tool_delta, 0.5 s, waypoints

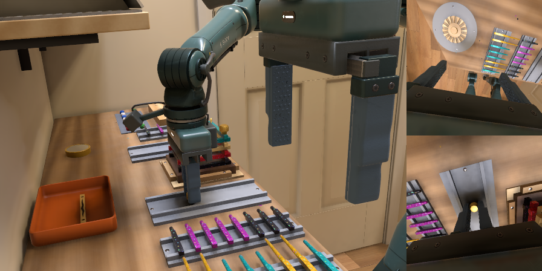R -36 303 607, 1 100 0, -28 0 96, 17. L 82 120 298, 0 100 0, -28 0 96, 110. Base. Camera 322, -2 32 95, 100 6 0

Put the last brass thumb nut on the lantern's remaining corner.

R500500433500500436493 B500500500
